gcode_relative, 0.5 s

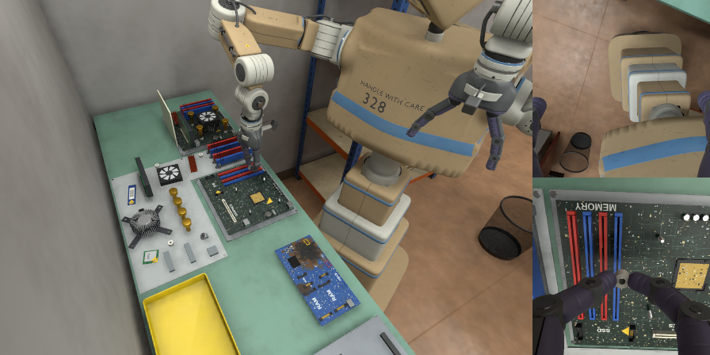R 338 -305 68, 1 -1 -100, 39 92 -1, 8, tips 0 -12 146, 0 13 146. L 279 153 353, 0 0 -100, 0 -100 0, 126, tips 0 75 146, 0 -74 147. Base. Camera 867 159 719, -56 -43 -71, -63 78 3

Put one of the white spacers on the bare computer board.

T1 G91 G1 X-9.3 Y38.7 Z-10.5 A0.0 B0.0 C0.0 S0.0
T2 G91 G1 X0.1 Y0.5 Z-0.1
